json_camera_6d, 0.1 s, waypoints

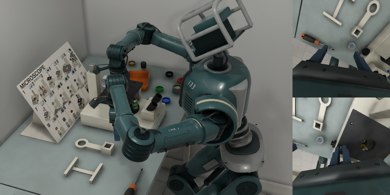R -111 -3 1722, 2 82 57, -28 -54 79, 10. L -106 122 1563, 1 83 56, 3 -56 83, 84. Base. Camera 1161, -1 -82 -56
{"right": {"position": [-0.111, -0.003, 1.722], "rotation": [-0.959, 0.175, -0.221, -0.281, -0.540, 0.794], "gripper": 0.010}, "left": {"position": [-0.106, 0.122, 1.563], "rotation": [-1.000, -0.011, 0.029, 0.031, -0.564, 0.825], "gripper": 0.084}, "base": [0.000, 0.000, 0.000]}

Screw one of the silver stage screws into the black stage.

{"right": {"position": [-0.111, 0.001, 1.725], "rotation": [-0.959, 0.176, -0.221, -0.281, -0.539, 0.794], "gripper": 0.000}, "left": {"position": [-0.106, 0.121, 1.564], "rotation": [-0.999, -0.011, 0.037, 0.037, -0.566, 0.824], "gripper": 0.084}, "base": [0.000, 0.000, 0.000]}
